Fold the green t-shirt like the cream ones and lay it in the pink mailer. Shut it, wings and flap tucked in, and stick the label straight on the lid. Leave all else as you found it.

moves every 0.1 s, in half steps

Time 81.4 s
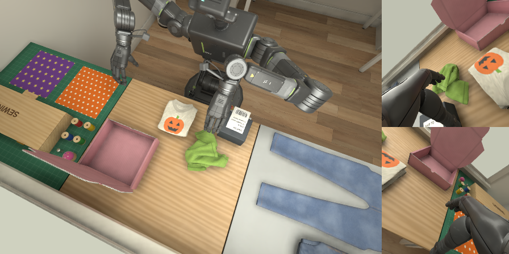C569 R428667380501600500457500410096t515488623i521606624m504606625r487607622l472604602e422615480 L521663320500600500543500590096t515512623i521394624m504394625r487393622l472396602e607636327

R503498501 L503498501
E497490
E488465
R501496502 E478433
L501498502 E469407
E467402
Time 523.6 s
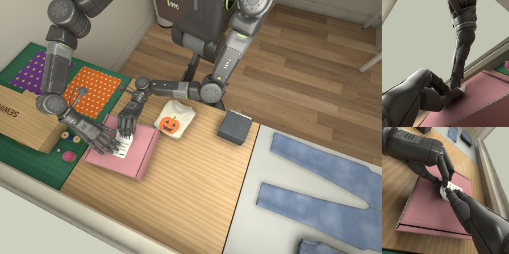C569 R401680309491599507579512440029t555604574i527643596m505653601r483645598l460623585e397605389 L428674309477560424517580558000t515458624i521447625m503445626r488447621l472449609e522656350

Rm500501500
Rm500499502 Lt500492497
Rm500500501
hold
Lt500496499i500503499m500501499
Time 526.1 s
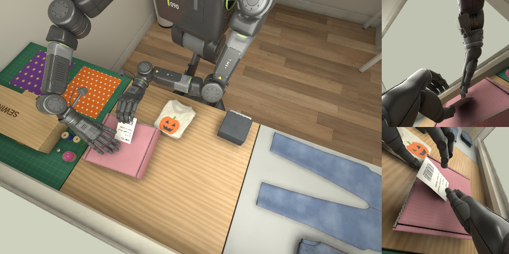C569 R401680309491599507579512440029t555604574i527643596m504653602r483645598l460623585e397605389 L431663320477560424517580558040t515482624i521427626m504427626r488427622l472425609e524657352

Lt499497500
Lt500497500
hold
Lt500498500
hold
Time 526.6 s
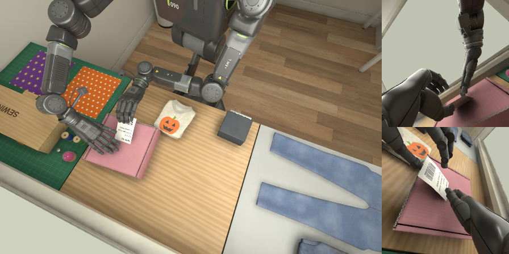C569 R401680309491599507579512440029t555604574i527643596m504653602r483645598l460623585e397605389 L431663320477560424517580558037t515479624i521427626m504427626r488427622l472425609e524657352

hold
R488478504 L499478492500498500500
R475460506 L496458484
R463458510 L495456481500498500500e485486482
R462474514 L495470481500498500500
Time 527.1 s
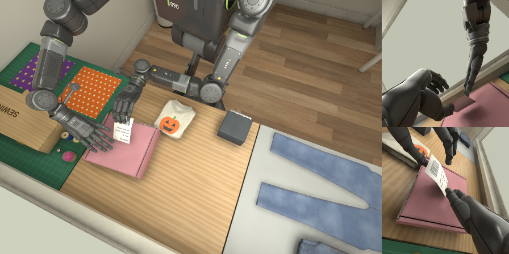C569 R395674310491599507579512440029t555604574i527643596m504653602r483645598l460623585e395602390 L430657318478561423517580558036t515479624i521427626m504427626r488427622l472425609e522656350

R458484517 L495480479500498500500
R458484517 L495482479502498500500
R456484517 L495480481
R462484516 L497480480
R475490510 L495486479502500500500e491488481
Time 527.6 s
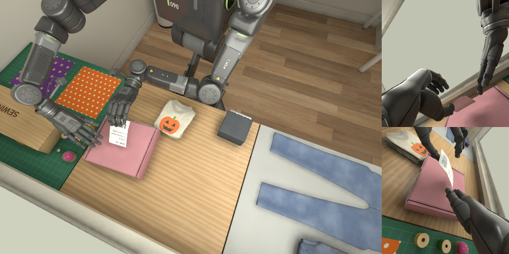C569 R386671314491599507579512440029t555604574i527643596m504653602r483645598l460623585e393601392 L428653313479561424517579559036t515479624i521427626m504427626r488427622l472425609e520654347

L494490475e490484475
L492494475502498500500e488482474
L494496475e488482477
L494494475502498500500
R504496501 L494492475
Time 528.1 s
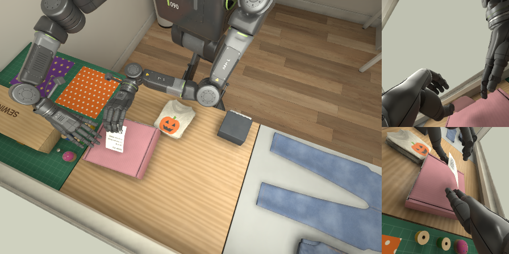C569 R384671314491599507579512440029t555604574i527643596m504653602r483645598l460623585e393601392 L426652306481563425516578561036t515479624i521427626m504427626r488427622l472425609e517650342

R518502499e498494500 L494498475
R532506495 L494504477502500500500
R540508494 L494506477
R538508494 L495506481504500499500
R526504498 L498512486
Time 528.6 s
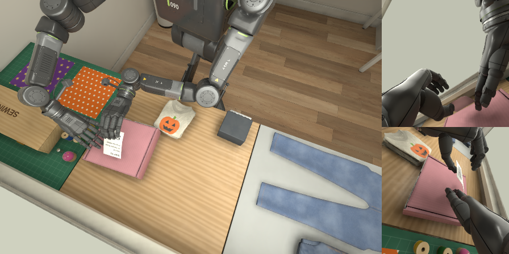C569 R391673313491599507579512440029t555604574i527643596m504653602r483645598l460623585e393601392 L424654301481564426516577562036t515479624i521427626m504427626r488427622l472425609e516649341

R512500498 L502522498t501500500
L508530515
L510530529
L513530532t500501500
L510532529
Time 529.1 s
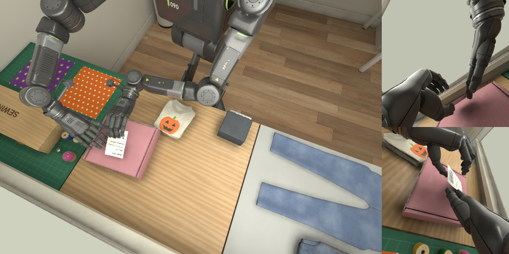C569 R392673313491599507579512440029t555604574i527643596m504653602r483645598l460623585e393601392 L425661305481564426517576562037t516479624i521427626m504427626r488427622l472425609e517651343

L510534523e503506510
L507532517e500500498
L505526509t499500500e499494492
L505524505e497496494
L505514503e497496496
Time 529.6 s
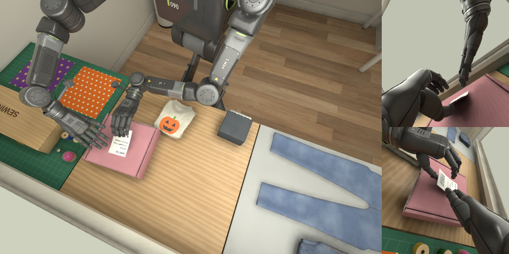C569 R392673312491599507579512440029t555604574i527643596m504653602r483645598l460623585e393601392 L426668308481564426516577562037t515479624i521427626m504427626r488427622l472425609e518651344

R504498501
hold
hold
Lt500499500
R510500497
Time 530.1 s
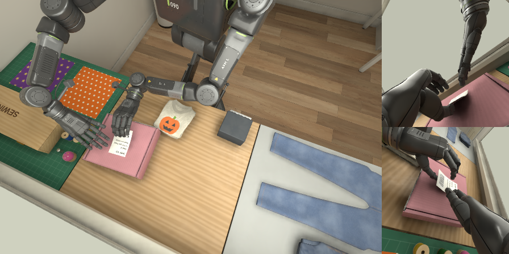C569 R392673313491599507579512440029t555604574i527643596m504653602r483645598l460623585e393601392 L426669308481564426517576562037t515479624i521427626m504427626r488427622l472425609e518651344

R526506488
R542512481
R547514479
R538516484
R525520490
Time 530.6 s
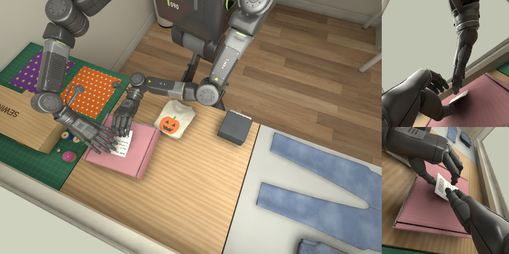C569 R400677308491599508579512440029t555604574i527643596m504653602r483645598l460623585e396603389 L426669308481565426517576562036t515479624i521427626m504427626r488427622l472425609e518651344

R510520498
R504516499
R502510500
R502508500 Lt500501500
R502506502
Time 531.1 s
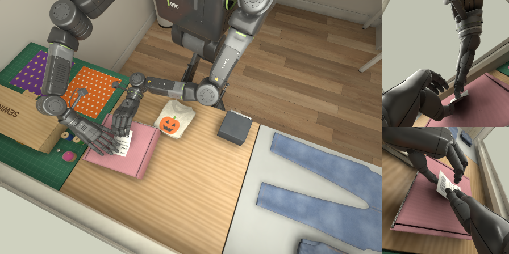C569 R400680308491599507579511440030t555604574i527643596m504655600r483645598l460623585e398606388 L426669308481564426517576562036t515479624i521427626m504427626r488427622l472425609e518651344

Rm500499502 Lt501501500
R502502502500500502500
hold
Rm500498502
Rm500497503
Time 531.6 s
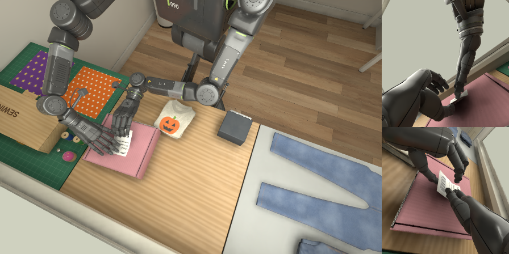C569 R400680308491599506579511440030t555604574i527643596m505655600r483645598l460623585e398606388 L426669308481564426517576562037t515479624i521427626m504427626r488427622l472425609e518651344

R504502501m500498502
R502506502m499497503 L502498502t500499500
Rm499496504 L502500502
L503500504
L503500504
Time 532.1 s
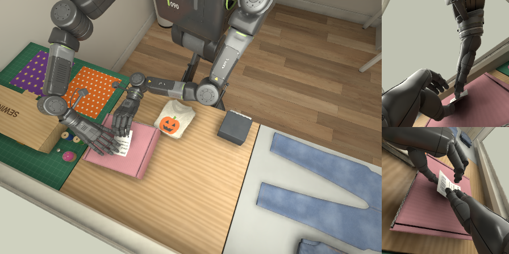C569 R401681308492599506579510440030t555604574i527643596m505655599r483645598l460623585e398606388 L426669308481564426517576562036t515478624i521427626m504427626r488427622l472425609e518651344

L503500506
L503500506t499500500
R503502504m499495505 L503500506
Rm499495506 L503498506t499501500
L503498506
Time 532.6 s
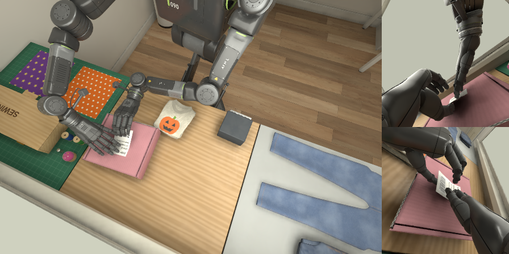C569 R401681308492600506579510440030t555604574i527643596m504655599r483645598l460623585e398606389 L427670309481564426517577562036t515478624i521427626m504427626r488427622l472425609e518651344

Rm499494507 L503498506
Rm499495506 L503500506
Rm500494507 L503500508
L505500509e499496494
Rm500493508 L506498511e499496492
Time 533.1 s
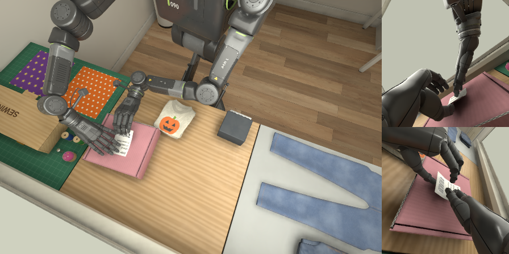C569 R401681308492600506579510440030t555604574i527643596m504655600r483645598l460623585e398606388 L427670311481564426517577562037t515479624i521427626m504427626r488427622l472425609e518652345

L505498509
L504498512
Rm499493508 L504498512
hold
hold
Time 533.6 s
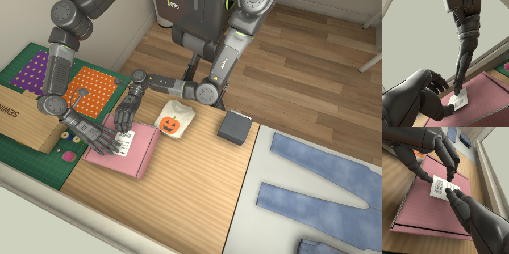C569 R401681308492600505579510440030t555604574i527643596m504654601r483645598l460623585e398606389 L427670313481564426517576562037t515479624i521427626m504427626r488427622l472425609e518652345

hold
L501494494t500502500i500498500m500498500r500498500l500498500
L500492490502500500500
Rm500493508 L500490484504500499500t500505500i500495500m500495500r500494500l500495500
L498490484506500499500t501502500i500498500m500499500r500498500l500498500
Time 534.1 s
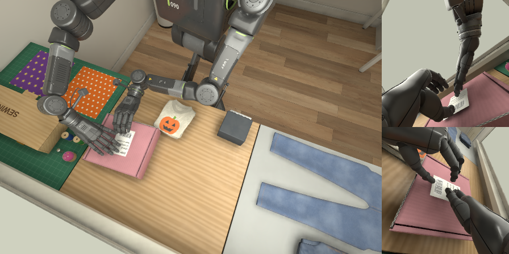C569 R401681308492600505579509440030t555604574i527643596m504654601r483645598l460623585e398607389 L427669311481566427517575564043t514482624i521424626m504424626r488423622l472421609e518651344

Rm500493507 L497492480t501506500i500494500m500495500r500494500l500495500
Rm499494506 L495496479t500502500i500499500m500499500r500499500l500498500
L496498476t500507500i500494500m500493500r500494500l500494500
Rm499492508 L497498478t500505500l500495500
L498506484
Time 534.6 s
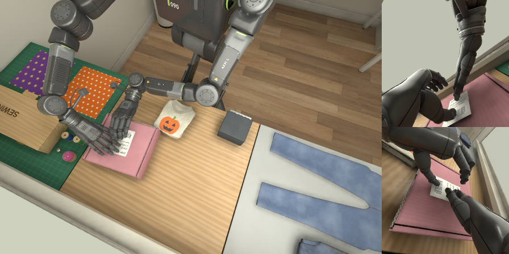C569 R401681308492600505579509440029t555604574i527643596m504654601r483645598l460623585e398607389 L426669306481567428517574565057t515489625i521418626m504417626r488417622l472414609e517650342

L500512490
L503514495
L506510497
L508510497
L508508497
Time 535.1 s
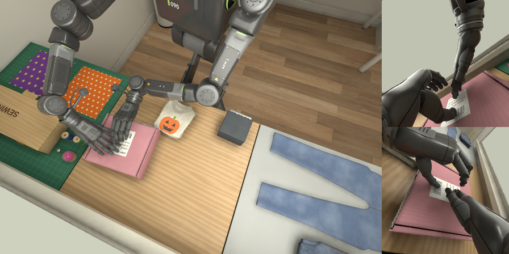C569 R401681308492600505579510440029t555604574i527643596m504653602r483645598l460623585e398606388 L426671305481567428517574565055t516487624i521417626m504416626r488416622l472414609e517650342

L508508497t499503500
Rm500493508
Lt498506500
hold
Rm500493507 Lt497508500
L510504497
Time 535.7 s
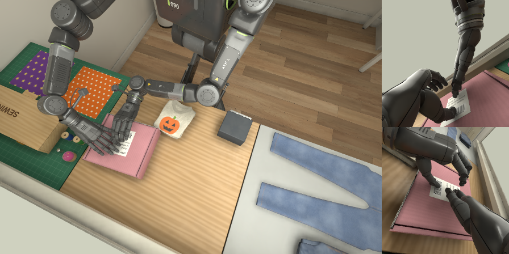C569 R401681308492600505579510440029t555604574i527643596m504654602r483645598l460623585e398607388 L426671305481567428517574565054t516486624i521417626m504416626r488416622l472414609e518650342

L517504493t497509500
Rm500493507 L525504492t496510500
Rm500492508 L527502492
L523502494t496511500
L516504496
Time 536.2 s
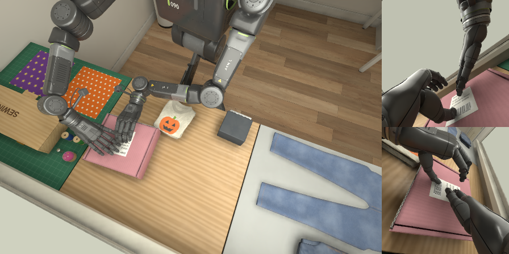C569 R401681308492600505579510440029t555604574i527643596m504653602r483645598l460623585e398607388 L430671304481567428517575565056t516488625i521417626m504416626r488416622l472414609e522651340

Lt495511500
Lt495511499
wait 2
L512506496t494511499
L517504495e513498490
L521504493t494511499
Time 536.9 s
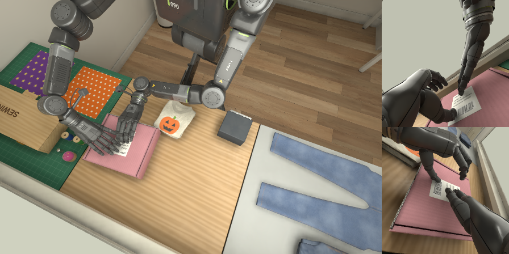C569 R401681308492600505579510440029t555604574i527643596m504653602r483645598l460623585e398606388 L431671303481567428516575565057t516489624i521417626m504416626r488416622l472414609e523651340

L521504493
L521504493t495511499
R500504502 L525504492t496510499
R514504496 L537504488
R526502488m500493508 L550506484
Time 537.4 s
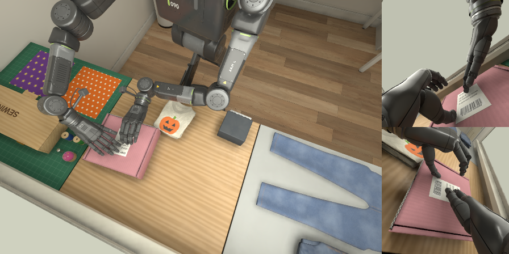C569 R401681308492600505579510440029t555604574i527643596m504653603r483645598l460623585e398606388 L436670302481567428517574565060t514492624i521417626m504416626r488416622l472414609e528651337

R540500484 L557504479t497507500
R542502483e517492479 L557506479t498506500
R533504493e508490487 L540506486
R519504507m501497502 L521506493t498505500
R509506519m502498502
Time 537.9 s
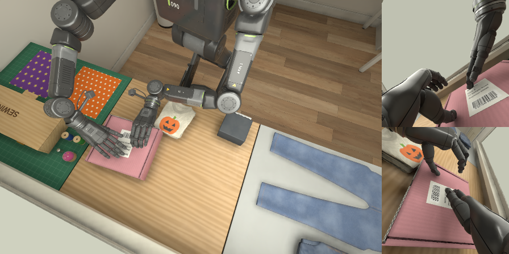C569 R408680305492600505579510439028t555604574i527643596m502650606r483645598l460623585e399605387 L446670299481567428517574565060t515491624i521417626m504416626r488416622l472414609e537652335

R507506521m504497503
R505504521m505498502
R507502519m505498503 Lt498505499
R507502521
R507502521m503497503 Lt497504499
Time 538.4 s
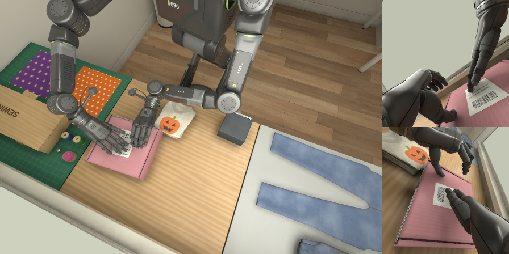C569 R409680309491599506579510439029t555604574i527643596m504654602r483645598l460623585e395604391 L446670298481567428517574565059t515491624i521417626m504416626r488416622l472414609e537652335

R505502521m503497503 L504504499
R505502519
R505502519
R505502521 Lt497504500
R506502523m502499500
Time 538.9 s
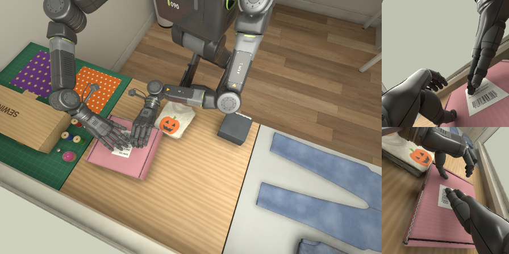C569 R411680313491599506579510440028t555604574i527643596m505652604r483645598l460623585e392603394 L446671298481567428517574565059t515491624i521417626m504416626r488416622l472414609e537652335

R505504521m502499500 Lt498503501
R505504521m502499499
R505504521m502499499 Lt498503500
R505502521m502500498
R505502521m502501497
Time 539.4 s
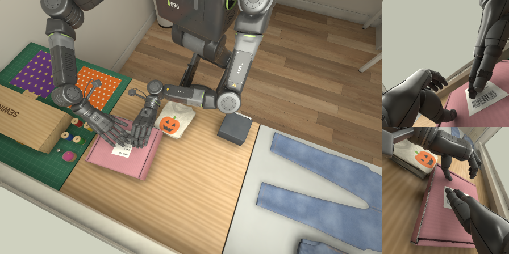C569 R412680317491599506579510440029t555604574i527643596m505652604r483645598l460623585e389603398 L446671299481567428517574565058t515490625i521417626m504416626r488416622l472414609e537652335

R505502519m502502495
R507502519m501503494e492490511
R507502519m501503494e491488509
R507498519m500503494
R505496517m499498503
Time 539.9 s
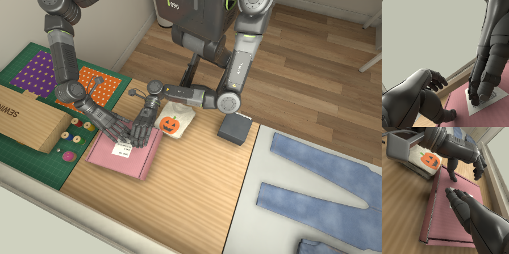C569 R413681322491599507579512440031t555604574i527643596m506656596r483645598l460623585e387601401 L446671299481567428517574565058t514490624i521417626m504416626r488416622l472414609e537652335

R505498517m499496507
R507498517m499495508 Lt499503500
R507498517m499499502
R507500517m500499502
R503500518
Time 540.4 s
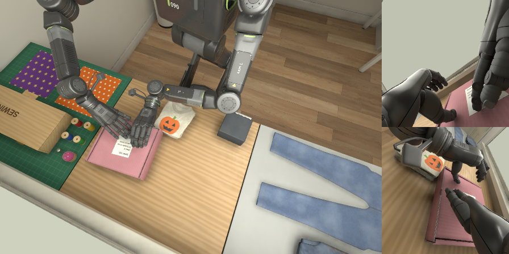C569 R414681326491599507579512440030t555604574i527643596m504655601r483645598l460623585e385600404 L446671299481567428517574565058t515490624i521417626m504416626r488416622l472414609e537652335

R488500516
R470498515m501499501
R458498515m501498501
R456500515m500498502
R456500515m500499500 Lt499503500
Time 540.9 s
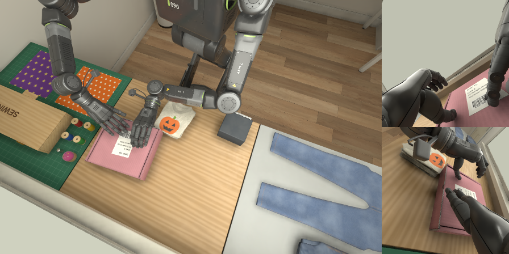C569 R407680329491599507579511440029t555604574i527643596m505653602r483645598l460623585e383601409 L446671299481567428517574565058t515490624i521417626m504416626r488416622l472414609e537652334

R457500511m499498501e497500507
R466500487m499499501e507500483
R476502461m499500499e520504460
R485502442
R486502437m497501497
